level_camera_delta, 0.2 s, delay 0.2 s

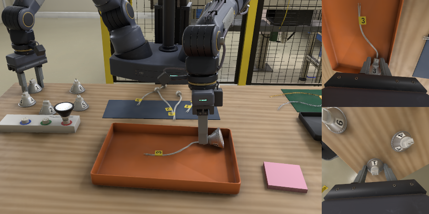R -419 438 930, 0 100 0, -56 0 -83, 48. L 102 419 621, 6 98 -18, 10 17 98, 27. Camera 450, 0 48 88, 100 0 0

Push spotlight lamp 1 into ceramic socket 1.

R503484499500499499490 L499481502
